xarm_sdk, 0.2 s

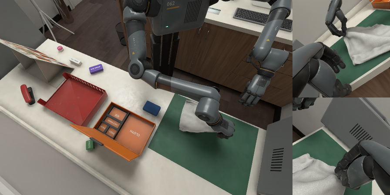R 656 46 111, 4 5 -100, 57 82 6, 0, tips 17 47 119, 24 52 124, 6 56 125, -13 49 121. L 533 231 123, 14 -12 -98, -74 65 -18, 36, tips 17 -20 123, 26 -73 124, 6 -73 125, -15 -73 121. Base. Camera 747 -298 800, -45 5 -89, 22 97 -5
right.set_servo_cartesian([655.6, 45.6, 111.3, 176.4, 0.4, 145.2])
right.set_gripper_position(0)
right.move_thumb(16.6, 47.0, 119.3)
right.move_index(24.0, 52.3, 124.0)
right.move_middle(5.6, 56.2, 124.9)
right.move_ring(-12.8, 49.2, 120.7)
left.set_servo_cartesian([532.9, 230.6, 123.3, -169.4, -0.2, -131.3])
left.set_gripper_position(319)
left.move_thumb(17.2, -20.3, 123.2)
left.move_index(25.9, -73.0, 124.2)
left.move_middle(5.6, -72.7, 124.6)
left.move_ring(-14.9, -72.8, 121.0)
base.move(0.0, 0.0, 0.0)

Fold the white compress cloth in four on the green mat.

right.set_servo_cartesian([661.4, 26.2, 129.2, 174.8, 0.3, 137.2])
right.move_thumb(20.8, 70.1, 106.2)
right.move_index(22.0, 33.8, 114.8)
right.move_middle(5.6, 43.9, 119.1)
right.move_ring(-13.0, 49.8, 120.7)
left.set_servo_cartesian([533.0, 231.0, 123.2, -169.4, -0.2, -131.3])
left.set_gripper_position(320)
left.move_thumb(17.1, -20.4, 123.3)
left.move_index(26.2, -73.0, 124.2)
left.move_middle(5.6, -72.8, 124.5)
left.move_ring(-15.0, -72.8, 121.0)
